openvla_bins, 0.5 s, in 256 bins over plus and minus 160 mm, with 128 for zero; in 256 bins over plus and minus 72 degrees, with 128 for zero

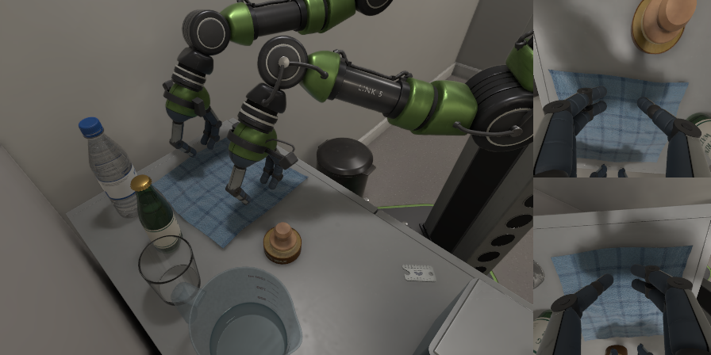R -147 -70 715, 5 68 73, 69 -55 47, 24, tips 0 -21 145, 12 20 146, -12 20 146. L -18 21 619, 4 69 72, -70 54 -47, 42, tips 0 30 145, 12 -29 147, -12 -29 146. Camera 517, -4 -69 -72

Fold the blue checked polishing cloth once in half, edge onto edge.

127 129 128 128 128 128 48 128 128 128 128 128 128 128 128 128 128 129 129 128 128 127 84 128 128 128 128 128 128 128 128 128
